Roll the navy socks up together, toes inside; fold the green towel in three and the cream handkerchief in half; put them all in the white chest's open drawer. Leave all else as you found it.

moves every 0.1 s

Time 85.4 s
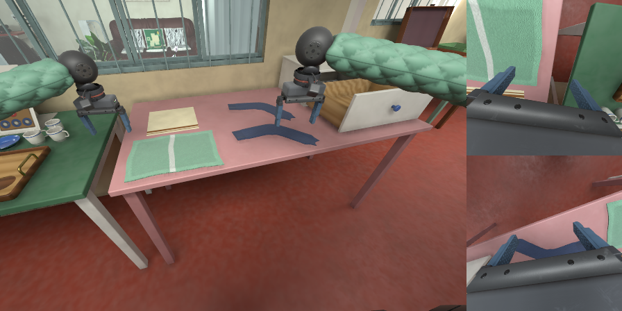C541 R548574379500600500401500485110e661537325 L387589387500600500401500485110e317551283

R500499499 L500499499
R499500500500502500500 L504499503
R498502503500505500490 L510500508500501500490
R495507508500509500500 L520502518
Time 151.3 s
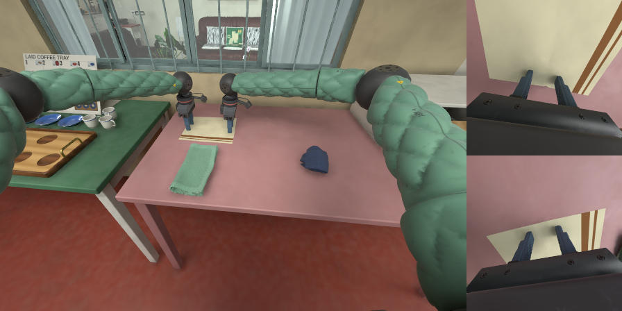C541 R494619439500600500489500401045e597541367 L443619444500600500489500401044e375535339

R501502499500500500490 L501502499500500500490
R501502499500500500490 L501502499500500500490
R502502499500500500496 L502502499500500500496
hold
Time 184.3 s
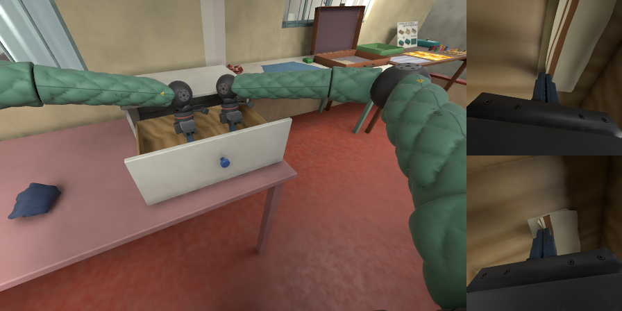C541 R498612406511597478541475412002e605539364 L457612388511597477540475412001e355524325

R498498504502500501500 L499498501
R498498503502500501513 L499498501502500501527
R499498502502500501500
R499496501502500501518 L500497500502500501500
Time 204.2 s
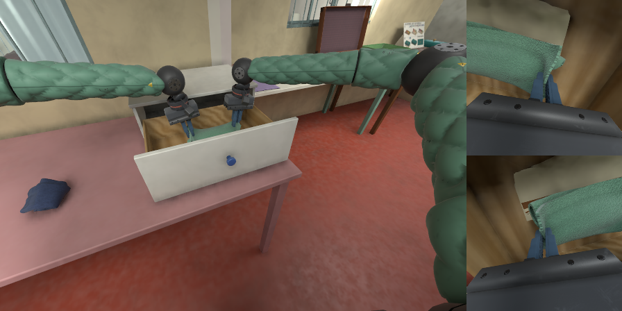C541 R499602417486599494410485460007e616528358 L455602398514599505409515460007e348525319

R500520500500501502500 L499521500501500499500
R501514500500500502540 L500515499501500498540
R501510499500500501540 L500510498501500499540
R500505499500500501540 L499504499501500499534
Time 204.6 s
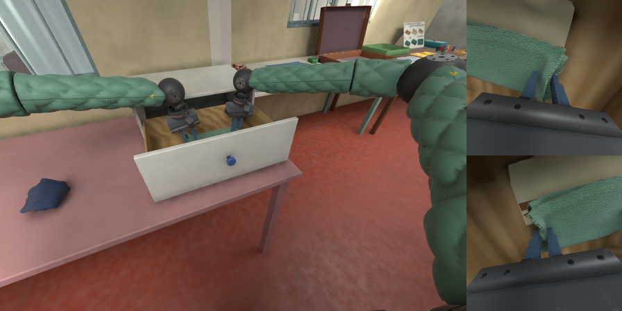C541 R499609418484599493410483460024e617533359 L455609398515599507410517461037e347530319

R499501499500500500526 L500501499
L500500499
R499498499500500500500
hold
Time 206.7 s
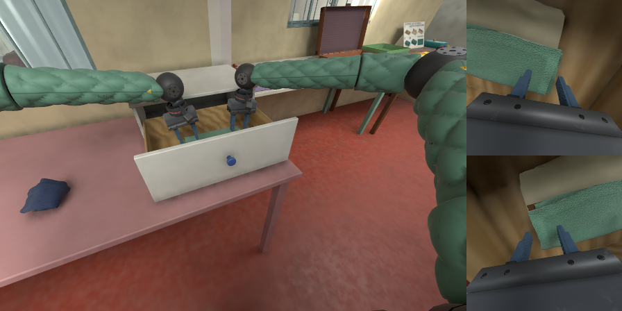C541 R503603416489599495409488461050e619528357 L454603395512599505409513460050e347525318

R508447488502500494500e497474496 L501447484498500506500
R505441485502500494500e496471495 L504441485497500506500
R503441485502500494500e495472495 L499442483497500506500
R502448487502500495500e494476496 L491451480498500505509
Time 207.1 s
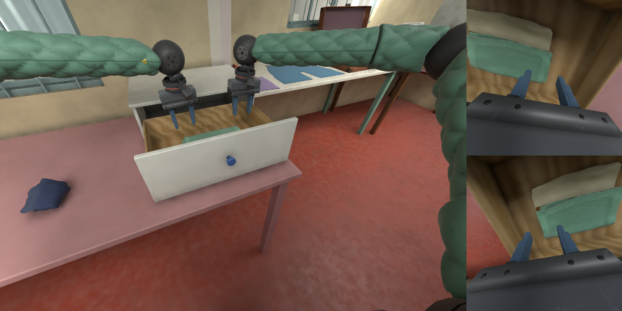C541 R506580411497600498408496460050e620515353 L454580389503600502408503460050e349511316

R503460489e495483497 L474465476499500503500
R503471491501500498500 L459477472499500502515
R504482493 L446488468
R504487495 L439495466499500500508e457513454
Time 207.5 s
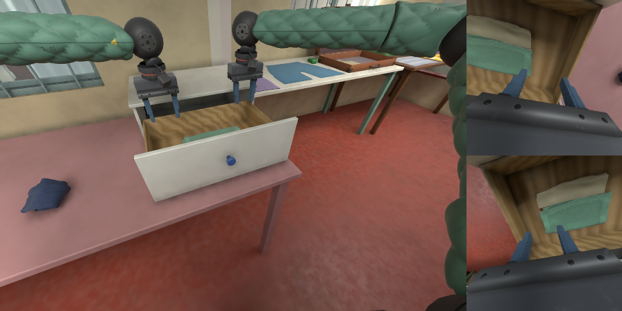C541 R507568408500600500408500460050e620509351 L440570378500600501408500460066e338508303

R505490496 L435498465e456516448
R506491496 L437499465500500500507e460518447
R506491496 L438503465e463521446
R507491496 L439506466499500501508e467523447
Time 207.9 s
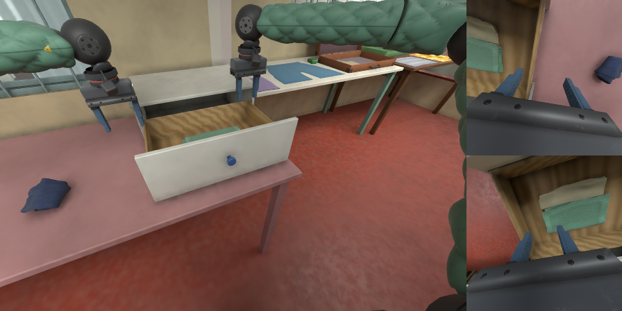C541 R510565407500600500408500460050e623508349 L417570366500600501408501460081e320515278

R506491496 L440510467e470526446
R507492496 L440515467500500500507e473529443
R506491495 L441519467500500500500e477531444
R506491495 L442521467500500501508e481531445
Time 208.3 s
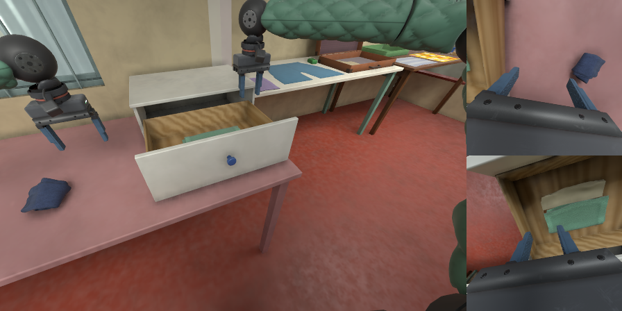C541 R512561406500600500408500460050e625507348 L388577351501600501408501460096e308527253

R507491496 L442522467e485531445
R508492497 L442523468499500501506e487531443
R508491496 L447525471e492529451
R507491496 L456526475e495525459
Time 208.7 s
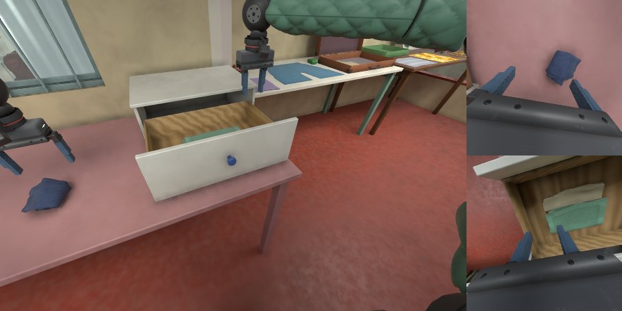C541 R515558405500600500408500460050e628506347 L365587338500600500408500460110e303540228

R506491497 L470524483500500500500e498516472
R505493497 L482522489
R505494497 L492518494
R504496498 L498512498
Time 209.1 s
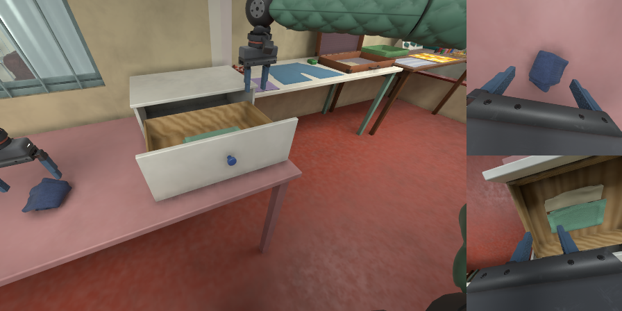C541 R516555404500600500408500461050e629505346 L355597333500600500408500460110e303546219

L500506499
L501501499
hold
hold
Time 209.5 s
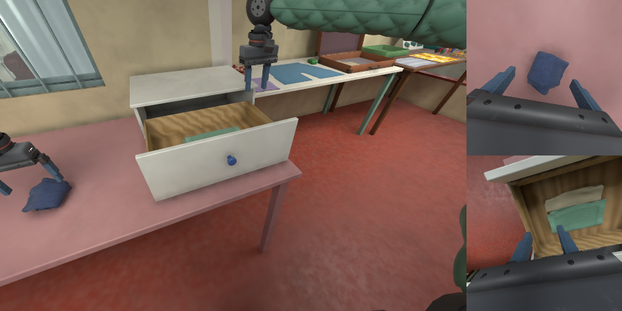C541 R517555404500600500408500461050e629505345 L355599333500600500408500460110e303547218

hold
L501498500
hold
R502499499 L502498501
hold
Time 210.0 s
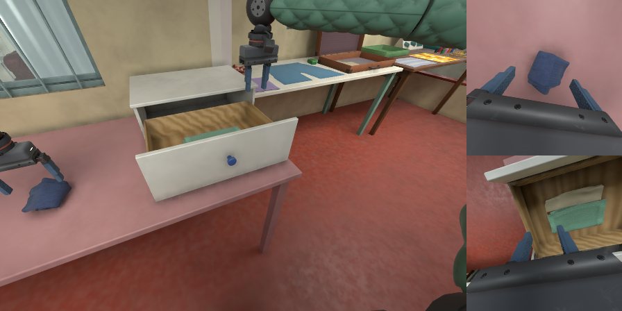C541 R517555404500600500408500461050e629505345 L355599334500600500408500460110e303546219

hold
R502499499
hold
L500499500500501500500
L498502501500503500500
L495507503500505501484
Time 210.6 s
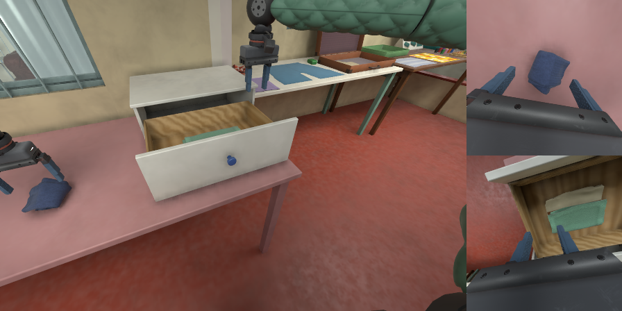C541 R517555404500600500408500460050e629505345 L355599334500600500408500462110e302546219

L492513505500508501500
L492519506501510500500
L493523505501508500500
L496525503500505500500
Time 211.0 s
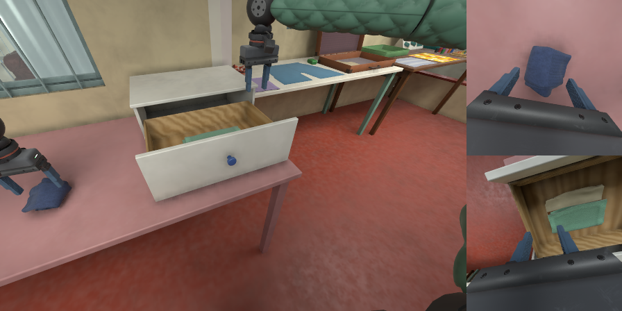C541 R517555404500600500408500461050e629505345 L352607336500600500404500473094e302547220

L499524501
L500522500500501500465
L500518499
L501511499
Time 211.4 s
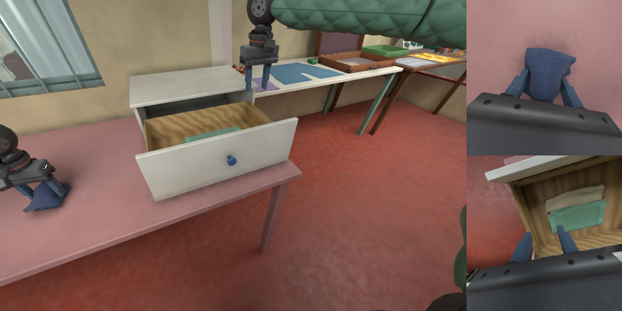C541 R517555404500600500408500461050e630505345 L351617337500600500403500475059e302548221

L501505499501500500497
L501501499
hold
L500501499500500501490
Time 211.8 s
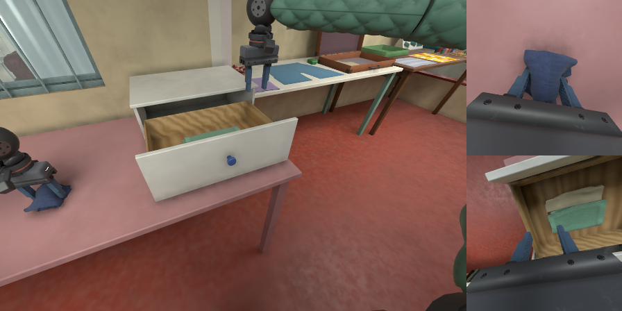C541 R517555404500600500408500461050e629505345 L351618337500600501403500475056e302549221

L500501499500500501490
L501501499500500500490
L501501499499500500490
L500501499499500500490
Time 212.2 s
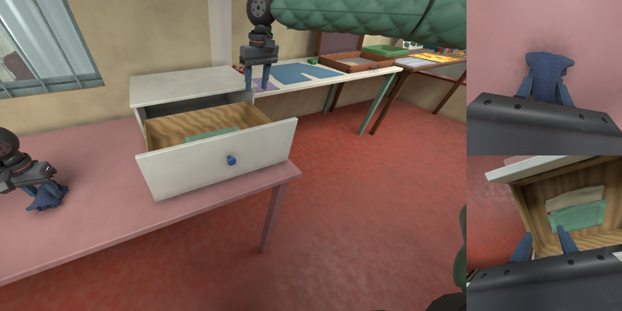C541 R517555404500600500408500461050e629505345 L351618337500600500403500475038e302548221

L500501499500500501490
L501502499500499501490
L501501499500499500490
L500502499500500500490
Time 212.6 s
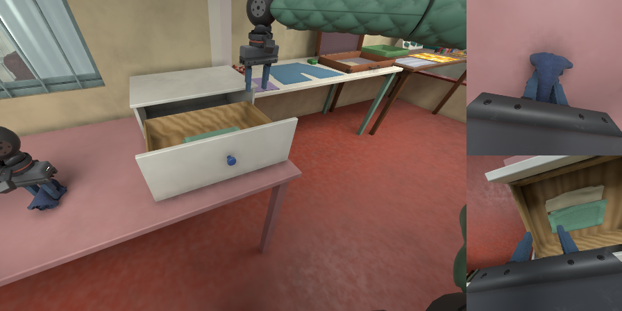C541 R517555404500600500408500461050e629505345 L351618337500600500403500475023e302548221

L500502498500500500490
L501502498500500501490
L500502499500500501490
L500502499500500500491
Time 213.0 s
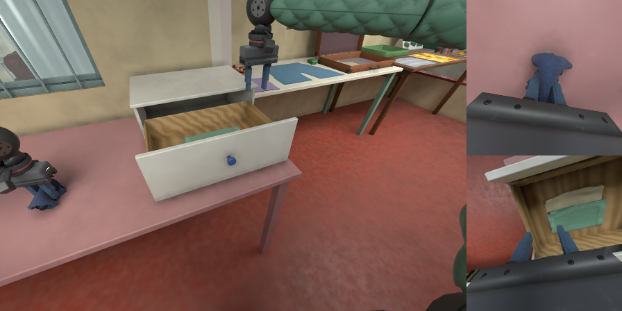C541 R517555404500600500408500461050e629505345 L351618337500600501403500475018e302549221

L501502499499499500491
L501502499499499500491
hold
hold
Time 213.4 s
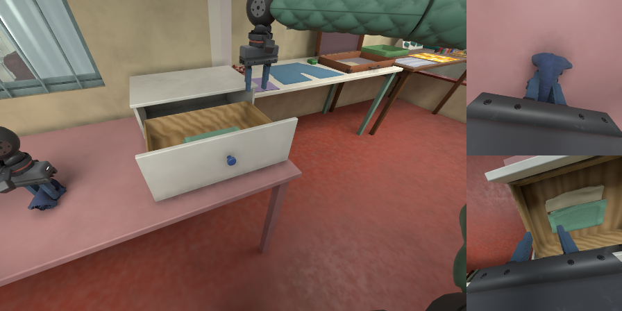C541 R517555404500600500408500461050e629505345 L351618337500600500403500475018e302548221

L503496499
L506488501
L511476503
L515464505
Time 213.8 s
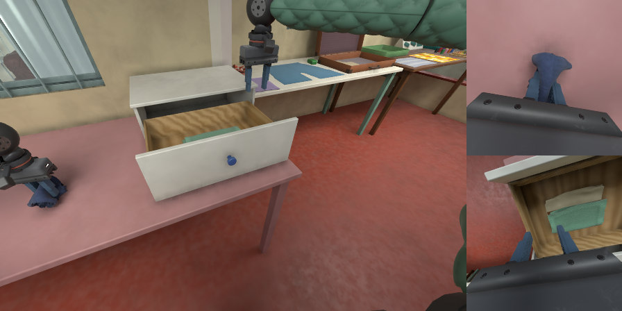C541 R517555404500600500408500461050e630505345 L353614338500600500403500475018e303548222

L520453508e501484520
L525449510e502481527
L532450513e503477533
L539458515500499500500
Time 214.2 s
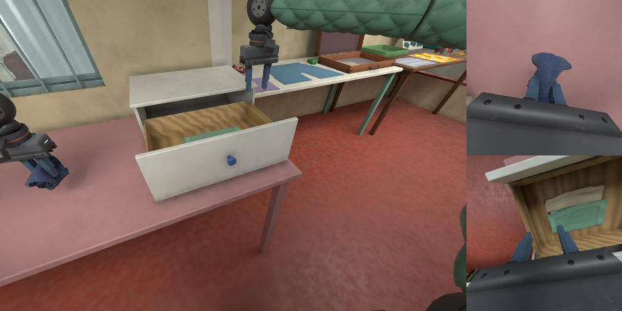C541 R517555404500600500408500461050e630505345 L362595342500600500403500475018e303541230

L548463520500498500500
L555470522500497500500
L560473524500497500500e517468562
L563475525500496500500e521467564
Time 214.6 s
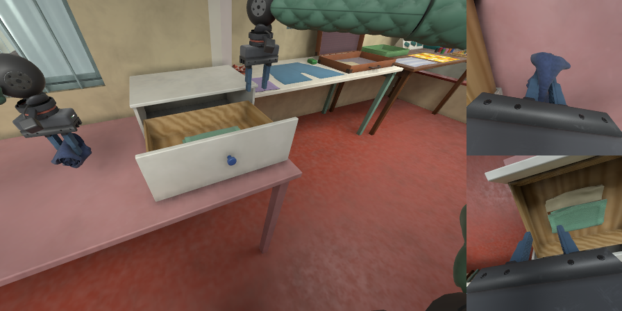C541 R517555403500600500408500461050e630505345 L384582351500600500404500472018e307530251

L563477525501496500500e525469563
L563482525501496500500e528474563
L564488525500496500500e532476564
L565495524500496500500e535480563
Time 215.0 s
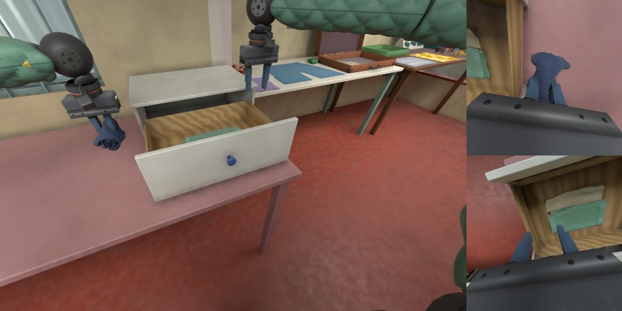C541 R517555403500600500408500461050e629505345 L409575362499600500406499467017e318518275

L565504523500496499500e538485562
L562511521501495499500e539491558
L555519518501496500500e536499553
L545525514501497500500e531505544
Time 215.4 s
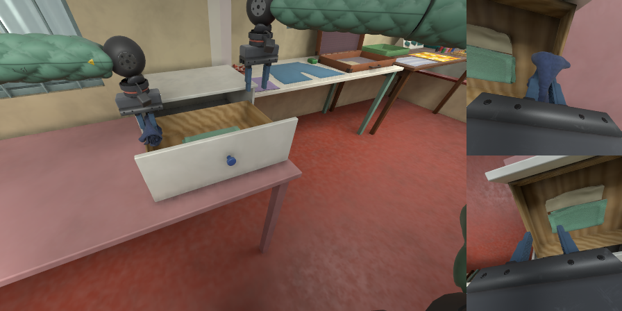C541 R517555403500600500408500460050e629505344 L434580371499600500407499462017e332512297

L530531510e523512534
L519537506500498499500e516516526
L510539503e510519519
L506537501e507519515
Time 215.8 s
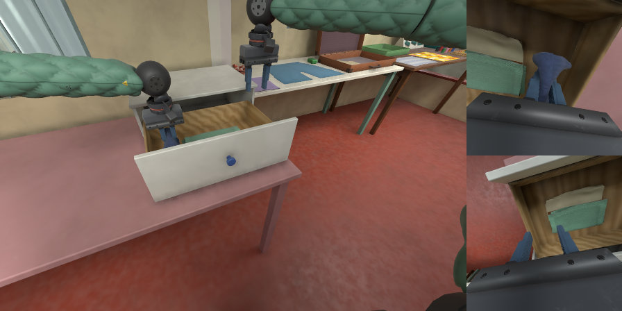C541 R517555403500600500408500460050e629505344 L444594374500600500408500461017e339517307

L503534500
L501528500
L500523499
L500518499501499500540
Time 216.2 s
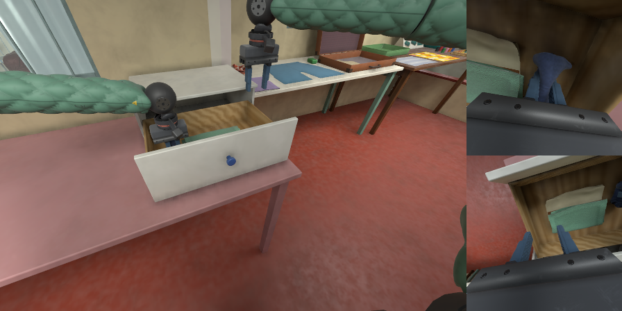C541 R517555403500600500408500460050e629505344 L445606374500600500408500461017e340523310

L500514499501499500540
L500510499500499500540
L500504499500500500540
L500501499500500500527
